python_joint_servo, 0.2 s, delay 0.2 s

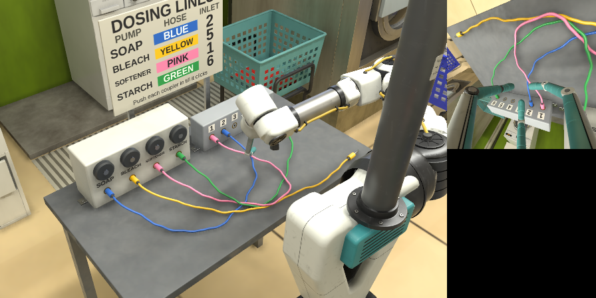R joints 83 49 -97 134 50 -107 26, 537 -246 147, 41 -40 -82, 58 81 -11, 36, tips 0 -24 199, 21 12 200, -21 12 199. Torso joints 429. Base. Camera -304 490 1024, 63 -46 -63, -59 -81 0
arm.servo_j([1.451, 0.861, -1.694, 2.331, 0.875, -1.859, 0.459])
arm.gripper.move(0.036)
arm.move_thumb(0.000, -0.024, 0.199)
arm.move_index(0.021, 0.012, 0.200)
arm.move_middle(-0.021, 0.012, 0.199)
torso.move(0.429)
base.move(0.000, 0.000, 0.000)

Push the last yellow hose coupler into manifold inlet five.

arm.servo_j([1.424, 1.124, -1.681, 2.363, 0.903, -1.887, 0.577])
arm.gripper.move(0.035)
